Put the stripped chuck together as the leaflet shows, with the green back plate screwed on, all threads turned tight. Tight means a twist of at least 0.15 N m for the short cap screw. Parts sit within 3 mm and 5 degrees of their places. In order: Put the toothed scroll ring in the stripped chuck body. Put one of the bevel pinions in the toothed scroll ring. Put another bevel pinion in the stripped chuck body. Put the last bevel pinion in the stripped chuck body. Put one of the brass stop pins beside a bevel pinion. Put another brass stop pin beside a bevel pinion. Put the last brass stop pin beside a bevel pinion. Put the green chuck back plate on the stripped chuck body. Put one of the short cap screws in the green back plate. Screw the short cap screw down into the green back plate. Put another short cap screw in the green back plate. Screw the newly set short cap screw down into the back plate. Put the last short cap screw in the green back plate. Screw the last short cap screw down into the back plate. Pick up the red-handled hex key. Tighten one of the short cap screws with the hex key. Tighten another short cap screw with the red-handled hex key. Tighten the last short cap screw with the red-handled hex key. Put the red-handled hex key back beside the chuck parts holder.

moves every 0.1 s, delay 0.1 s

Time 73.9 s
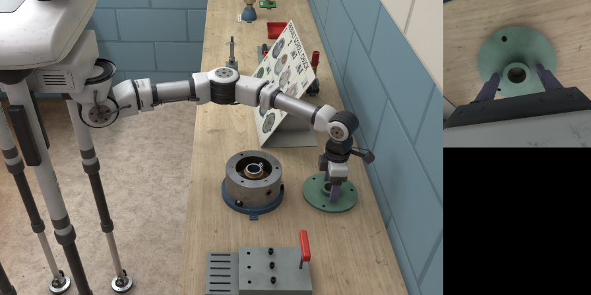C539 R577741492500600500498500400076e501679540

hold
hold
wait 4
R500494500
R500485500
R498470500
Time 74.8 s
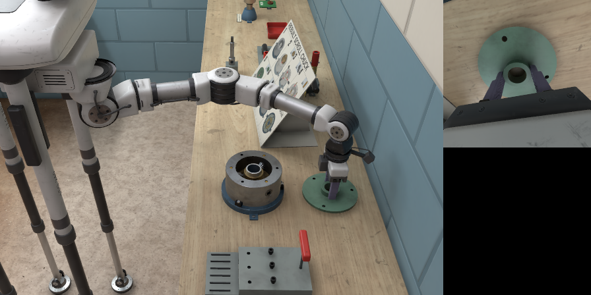C539 R577741492500600500498500400054e501679540

R495455499500501499500
R489445500500502499500
R482446500500503500500
R472454501
R463463501500502500500
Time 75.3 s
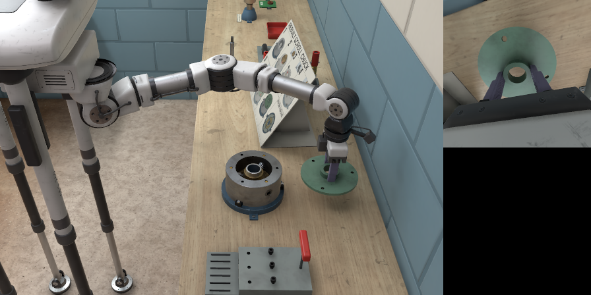C539 R573721492500600500496500400053e499669543

R456473501500502500500
R451483501500503501500
R448491501500503501500
R449496502e484504531
R452501501499502500500e485505527
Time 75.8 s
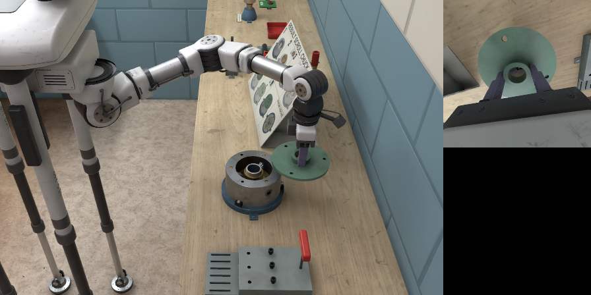C539 R547709493500600501491501400053e489663563

R458504501499502501500e487503521
R470505501500501501500e491503514
R482504500e495503508
R492502499e499502502
Re500500500
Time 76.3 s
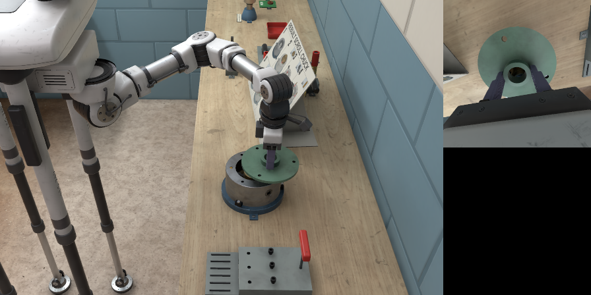C539 R531713493500600500489500401053e485665570

R500496500500501500500
hold
hold
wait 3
R498495500
hold
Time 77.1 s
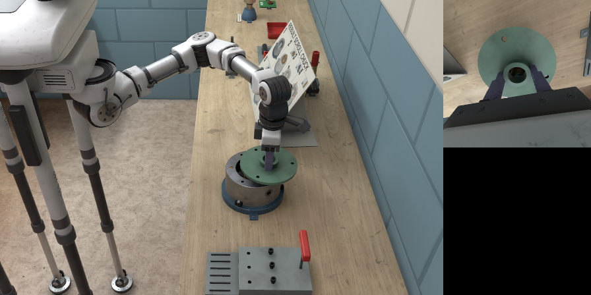C539 R531713493500600500488500401053e485665570

hold
hold
R494496501
R488497502
R480497503
